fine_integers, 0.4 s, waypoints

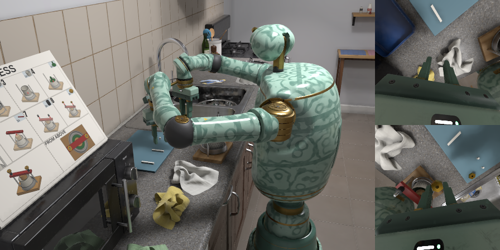R 436 -43 179, 0 0 -100, 85 -53 0, 28. L 476 176 160, 1 0 -100, -80 -60 -1, 30. Base. Camera 59 1314 726, 24 -89 -39, -97 -25 -4
43557,-4320,17851,-27442,-15210,33,2794,47558,17627,15981,-28025,14048,-149,2985,0,0,0

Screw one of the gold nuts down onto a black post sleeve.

36736,350,19458,-27663,-15005,-27,0,47630,17553,15955,-27953,14141,-154,2985,53,-1,0
